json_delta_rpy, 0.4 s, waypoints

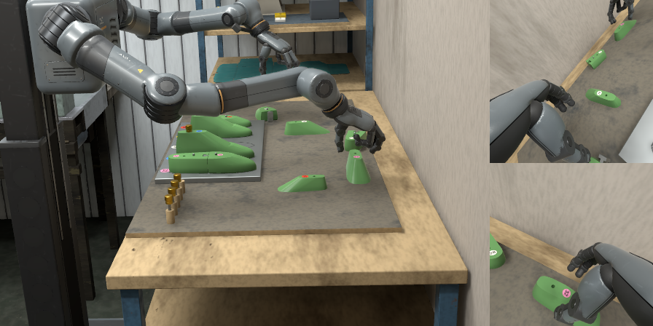R 764 -145 81, -2 33 -94, 100 6 0, 62, tips 17 7 124, 27 86 125, 6 86 124, -13 40 67. L 561 319 170, 0 0 -100, -94 35 0, 74, tips 17 -1 123, 28 -92 125, 6 -92 125, -13 -40 66. Base. Camera 610 -1866 634, -7 94 -32, 100 6 -4

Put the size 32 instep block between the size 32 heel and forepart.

{"right": {"position": {"x": 2.1, "y": -1.2, "z": -3.4}, "rotation": {"roll": 0.2, "pitch": -0.4, "yaw": -0.9}, "thumb": {"thumb_x": 0.1, "thumb_y": -0.7, "thumb_z": 0.0}, "index": {"index_x": -0.5, "index_y": 0.0, "index_z": 0.0}, "middle": {"middle_x": 0.0, "middle_y": 0.2, "middle_z": 0.0}, "ring": {"ring_x": -0.1, "ring_y": 0.3, "ring_z": -0.3}}, "left": {"position": {"x": -0.3, "y": 0.3, "z": -0.1}, "grip": 0.78, "thumb": {"thumb_x": -0.1, "thumb_y": -0.1, "thumb_z": 0.0}, "index": {"index_x": -0.5, "index_y": -0.2, "index_z": 0.0}, "middle": {"middle_x": 0.0, "middle_y": -0.6, "middle_z": 0.0}, "ring": {"ring_x": -0.1, "ring_y": 0.0, "ring_z": 0.1}}}
